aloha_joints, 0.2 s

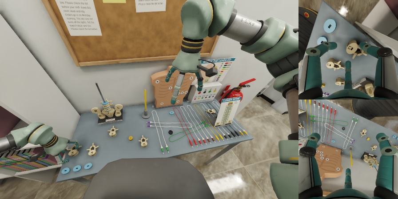R joints 110 32 -79 105 -118 134 118, 432 -133 1220, 0 0 -100, 0 100 0, 142, tips 0 -82 147, 71 41 147, -71 41 147. L joints 52 83 -83 112 -128 74 89, 323 468 841, 0 0 -100, 24 97 0, 65, tips 0 40 147, 35 -20 146, -35 -20 147. Torso joints 431. Base. Camera 108 0 1471, 72 -1 -69, -2 -100 0
[0.902, 1.454, -1.454, 1.963, -2.237, 1.291, 1.547, 0.46, 0.000, 0.040, 0.147, 0.035, -0.020, 0.146, -0.035, -0.020, 0.147, 1.913, 0.562, -1.374, 1.831, -2.051, 2.345, 2.054, 1.00, 0.000, -0.082, 0.147, 0.071, 0.041, 0.147, -0.071, 0.041, 0.147, 0.431, 0.000, 0.000, 0.000]

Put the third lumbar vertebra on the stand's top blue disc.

[0.885, 1.438, -1.462, 1.939, -2.240, 1.264, 1.556, 0.46, 0.000, 0.040, 0.147, 0.035, -0.020, 0.146, -0.035, -0.021, 0.147, 1.914, 0.561, -1.374, 1.831, -2.051, 2.345, 2.054, 1.00, 0.000, -0.082, 0.147, 0.071, 0.041, 0.147, -0.071, 0.041, 0.147, 0.431, 0.000, 0.000, 0.000]
